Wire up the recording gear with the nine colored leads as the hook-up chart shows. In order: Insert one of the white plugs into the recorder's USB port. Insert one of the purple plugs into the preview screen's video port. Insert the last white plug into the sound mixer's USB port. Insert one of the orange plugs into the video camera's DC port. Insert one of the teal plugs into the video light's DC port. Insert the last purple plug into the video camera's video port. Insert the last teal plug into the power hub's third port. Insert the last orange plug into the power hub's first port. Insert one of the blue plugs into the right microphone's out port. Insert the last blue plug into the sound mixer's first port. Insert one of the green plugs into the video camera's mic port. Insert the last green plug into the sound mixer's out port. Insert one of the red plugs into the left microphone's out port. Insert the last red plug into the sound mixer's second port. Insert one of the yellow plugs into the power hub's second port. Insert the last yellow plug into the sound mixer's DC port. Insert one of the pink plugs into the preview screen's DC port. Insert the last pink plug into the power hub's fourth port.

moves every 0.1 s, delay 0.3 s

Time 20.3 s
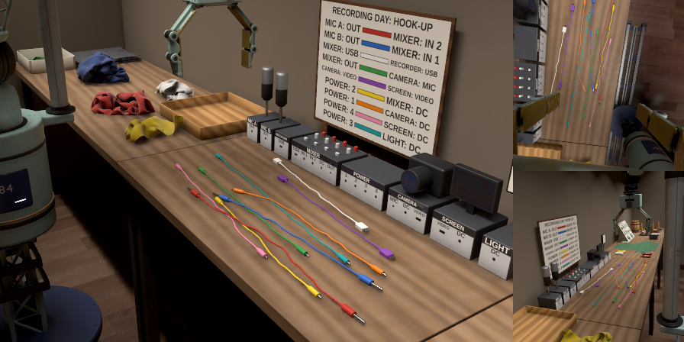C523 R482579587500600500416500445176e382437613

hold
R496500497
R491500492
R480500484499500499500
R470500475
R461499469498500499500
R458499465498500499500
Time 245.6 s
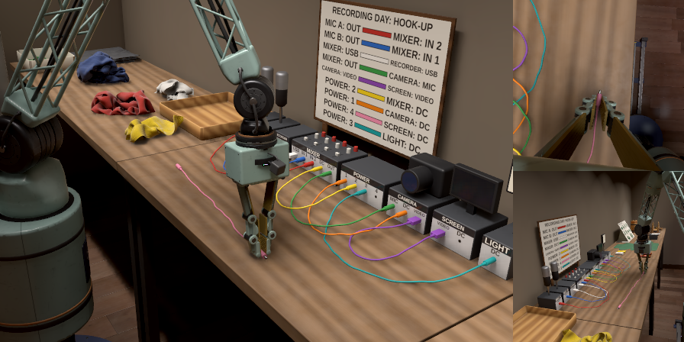C523 R512663526505599490413499451011e448478550

R539484497500481500500
R545494497500480500500
R546498497500480499500
R546500496500481498500
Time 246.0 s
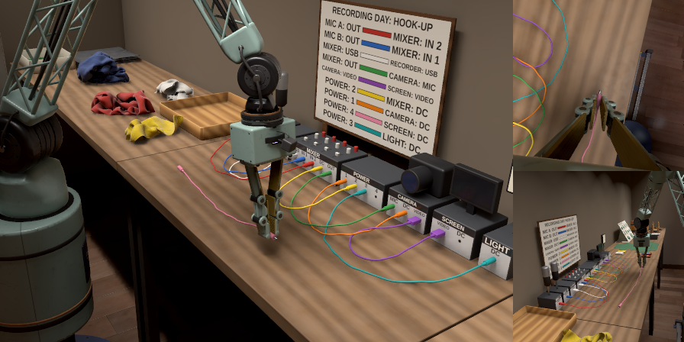C523 R518650526507599491424500435011e441474551

R546502496500481498500
R545502497500481498500
R546502497500481498500
R545502497500481498500
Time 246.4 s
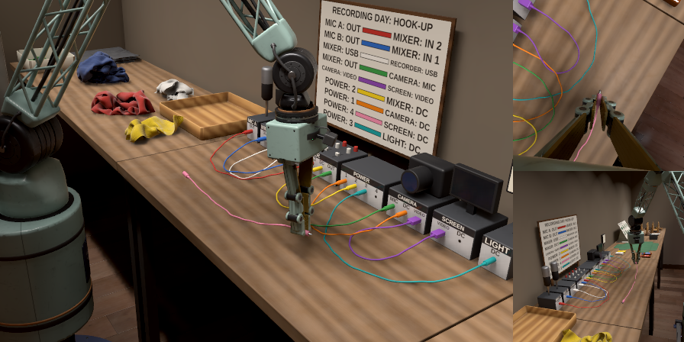C523 R536649525507600494445499417011e450480549

R545502497500481498500
R545503497500481498500
R546502497500481498500
R546502497500480498500
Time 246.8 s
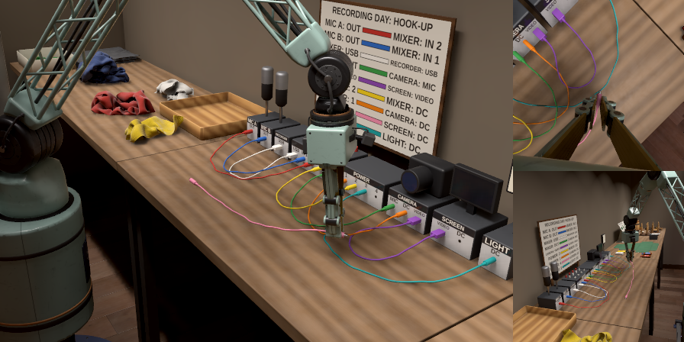C523 R555649523508600496470499405011e461487547

R546502497500481498500
R545503497500481498500
R545502497500481498500
R545503497500481498500
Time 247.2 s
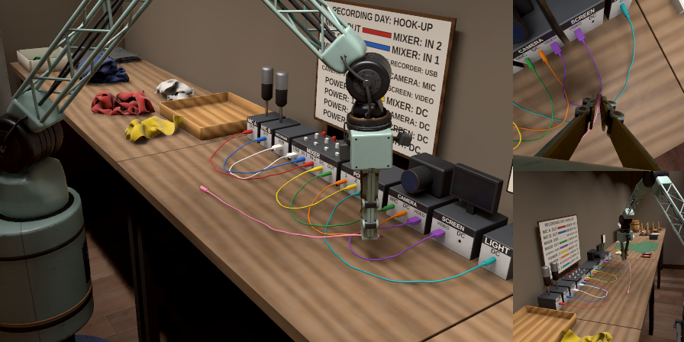C523 R574650522509600499498500400011e473497545

R545504498500481498500
R545506501500481498500
R544507503500482497500
R539510506500484497500
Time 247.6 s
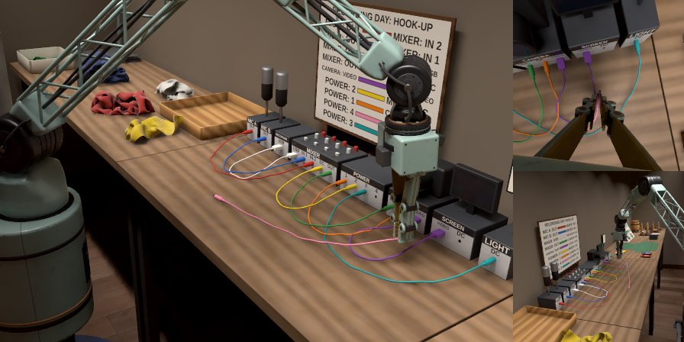C523 R592650521508600502525500403011e485509542

R532512508500487498500
R522511508500492498500
R513509506
R506504503
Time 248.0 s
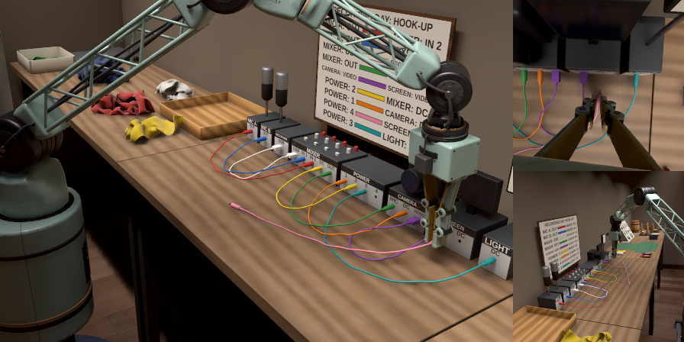C523 R610653521508600505550500413011e497524541

R503501502
R501499501
hold
hold
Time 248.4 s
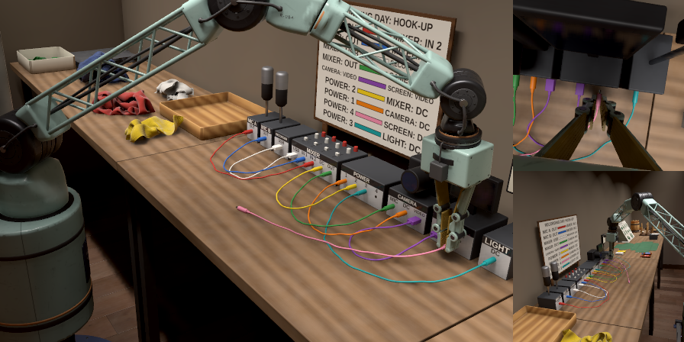C523 R617657524509599505556500417011e501531542

hold
R502500501
R503500503
R504501503
R505500503
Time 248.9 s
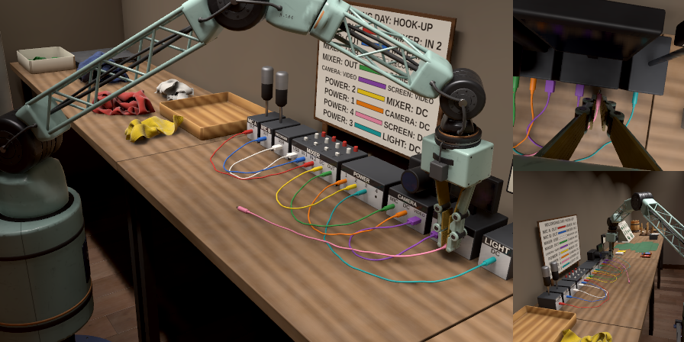C523 R617656524509599505556499417011e501531542

R505500503501500500500
R504500503
R505500503
R506500504
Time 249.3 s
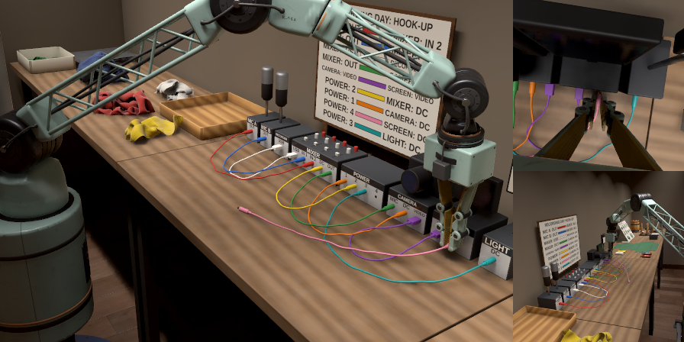C523 R619656525509599505555500417011e502532543

R507501504500500498500
R507501505
R508500505501500497500
R508500505
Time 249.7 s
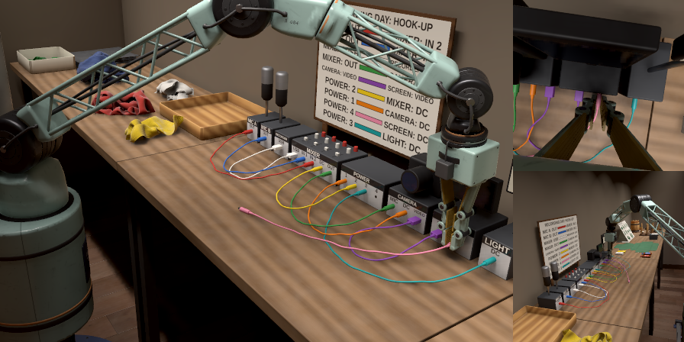C523 R620656526508600506556501417011e504534543

R507500504502500498500
hold
R507500504
hold
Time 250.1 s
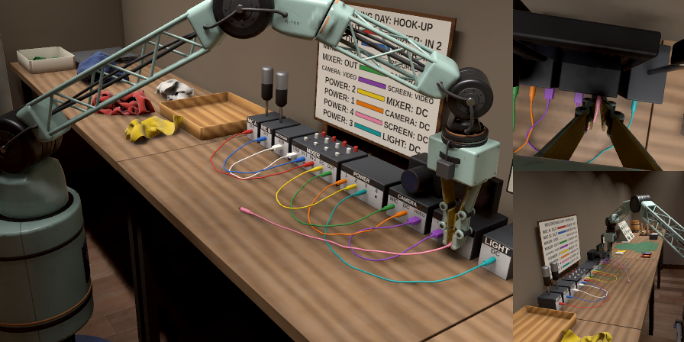C523 R621656527508599506556500417011e504535543

hold
R503500502500500498500
R499500499500500499500
hold
R499500500500500500500
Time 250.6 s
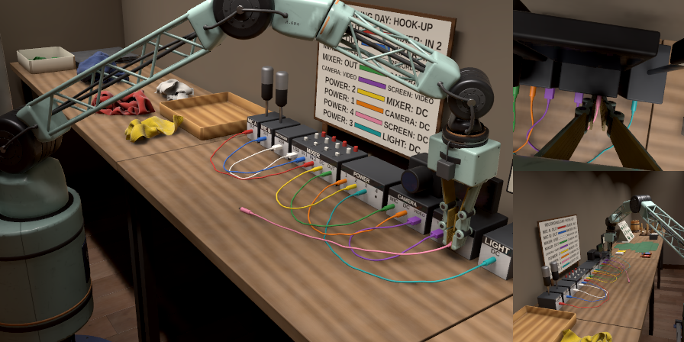C523 R621656527508599507556501417011e504535543

hold
hold
R499501500501500501513
R500501501
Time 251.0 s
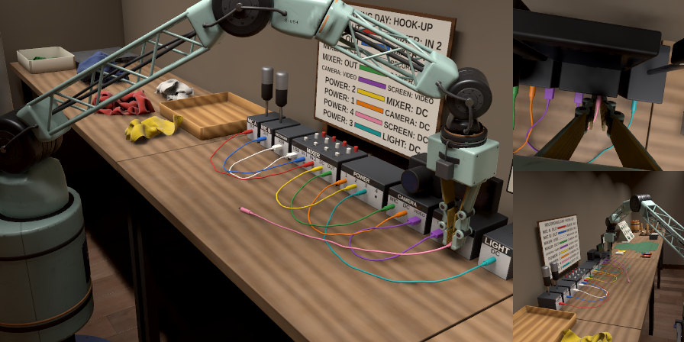C523 R621656527509599506556500417011e503534543

hold
hold
hold
hold
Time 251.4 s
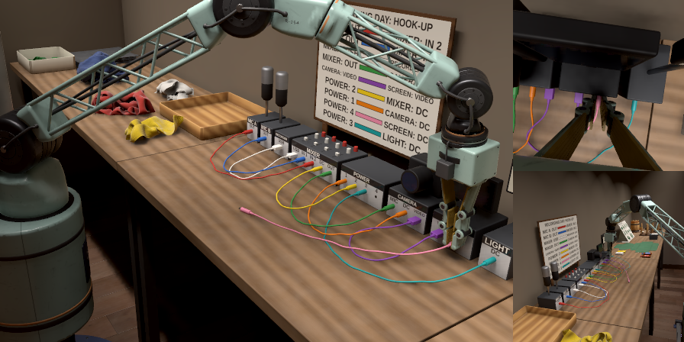C523 R621656527509599506555501417011e504534543

R500500500
hold
hold
hold
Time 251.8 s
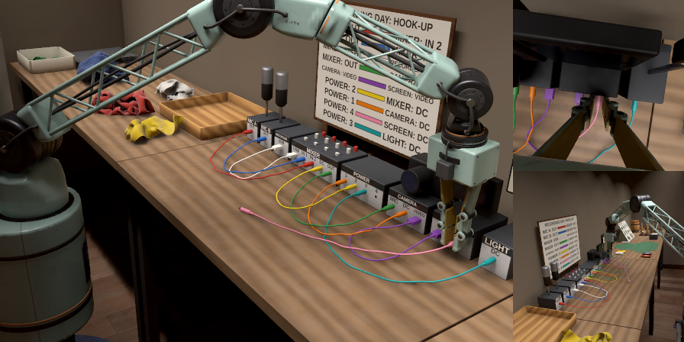C523 R620657527508599506555501417024e504534543

R499493499
R495485498500499500500
R486474499500495499500
R476470502500491500500
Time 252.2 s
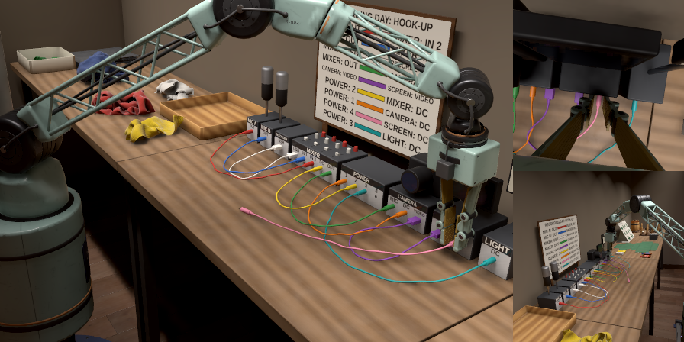C523 R620656527508599506556501417024e504534543

R466476509500486500500
R461489514500483501500
R458499518500481501500
R458500519500481501500
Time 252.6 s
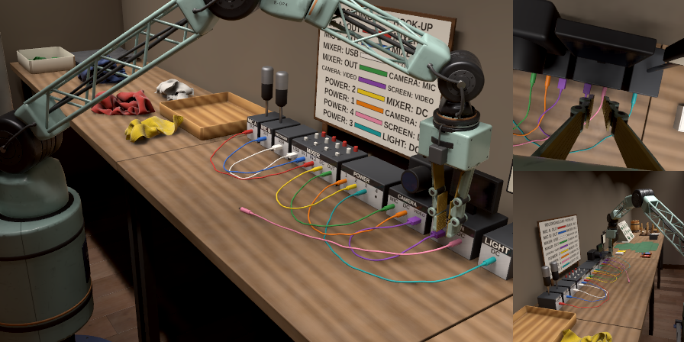C523 R614646527509599507563500422024e498526543

R457501519500481502500
R457501519500481502500
R458501519500481502500
R458500519500481502500
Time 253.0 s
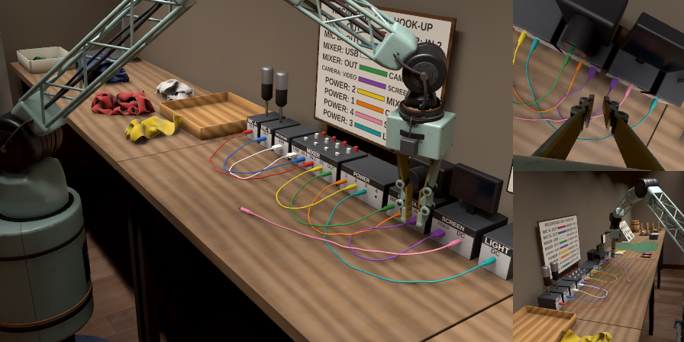C523 R596645534508599508581498441024e487511547

R458501518500481503500
R458501518501481503500
R458501519501481502500
R458501519500480502500
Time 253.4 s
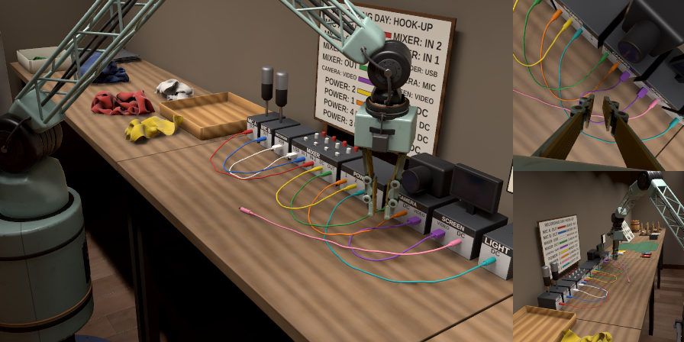C523 R579646542506599509594498466024e477500551

R458501519500480502500
R459502518500481502500
R458501518501481502500
R458501519501481502500
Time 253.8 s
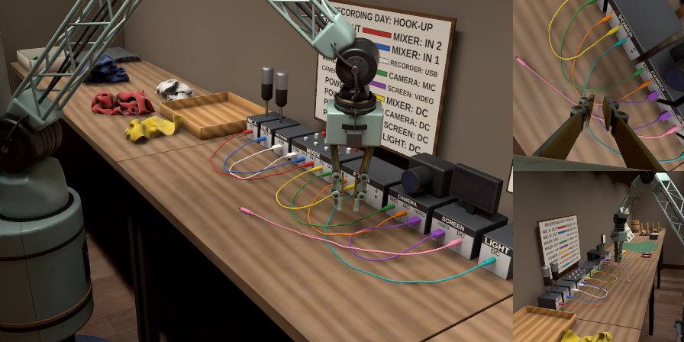C523 R561646550503599510600498493024e468491555

R458501519500481502500
R459501519500481502500
R459501519500481502500
R458501518500481502500
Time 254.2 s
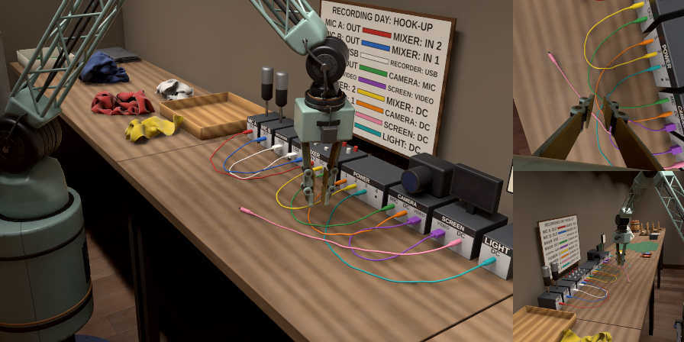C523 R544647558500599510598498520024e459484559

R458501518500481502500
R458501518501481502500
R460501519501482502500
R461501518500482502500
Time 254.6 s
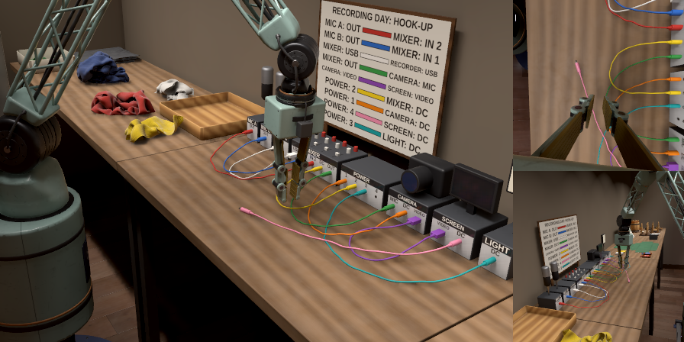C523 R527647566497600509589499546024e450478563

R466501516500485502500
R472501512501488502500
R481500508501492502500
R488500506501495502500
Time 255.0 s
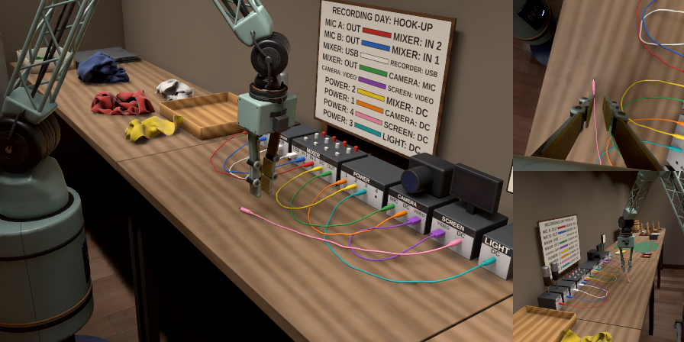C523 R510648573495600507573499568024e441473568

R495500503
hold
hold
hold
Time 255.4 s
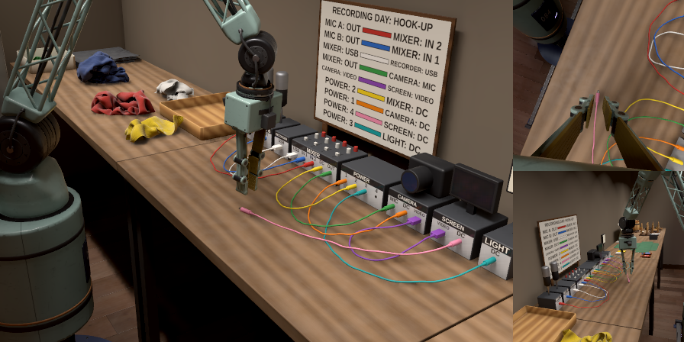C523 R502648577493599507566500575024e436471570

R500506499500500500500
R501513498500499500500
R503521497500498500500
R503526497500498500500
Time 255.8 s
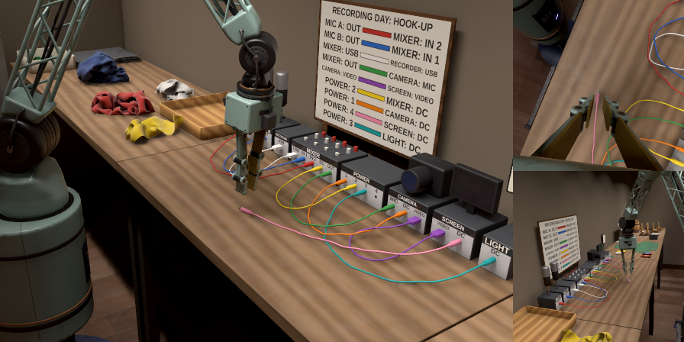C523 R503648577492599507566500575024e437471570

R502527497
R501523498
R501516499
R501510500499499499500
